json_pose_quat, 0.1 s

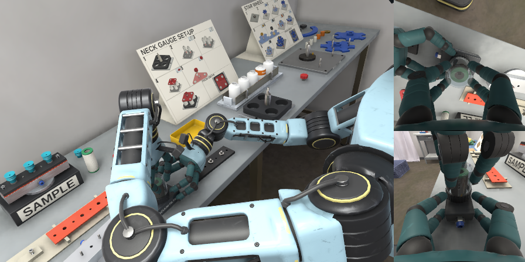R 507 175 37, 1 94 -34, 100 -1 -1, 42, tips 19 -29 131, 19 29 131, -19 33 131, -19 -33 131. L 506 212 87, -1 0 -100, -30 95 0, 30, tips 19 23 130, 19 -23 130, -19 -24 131, -19 25 130. Base. Camera 28 540 608, 58 -60 -56, -76 -65 -9
{"right": {"position": [0.507, 0.175, 0.037], "rotation": [0.404, -0.584, -0.575, -0.406], "gripper": 0.042, "thumb": [0.019, -0.029, 0.131], "index": [0.019, 0.029, 0.131], "middle": [-0.019, 0.033, 0.131], "ring": [-0.019, -0.033, 0.131]}, "left": {"position": [0.506, 0.212, 0.087], "rotation": [0.003, 0.154, -0.988, 0.001], "gripper": 0.030, "thumb": [0.019, 0.023, 0.130], "index": [0.019, -0.023, 0.130], "middle": [-0.019, -0.024, 0.131], "ring": [-0.019, 0.025, 0.130]}, "base": [0.000, 0.000, 0.000]}

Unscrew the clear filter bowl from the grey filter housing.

{"right": {"position": [0.506, 0.175, 0.037], "rotation": [0.405, -0.583, -0.576, -0.405], "middle": [-0.019, -0.003, 0.120], "ring": [-0.019, -0.001, 0.121]}, "left": {"position": [0.506, 0.213, 0.087], "rotation": [-0.001, 0.246, -0.969, 0.000], "thumb": [0.019, 0.025, 0.130], "index": [0.019, -0.025, 0.130], "middle": [-0.019, -0.026, 0.131], "ring": [-0.019, 0.027, 0.130]}}
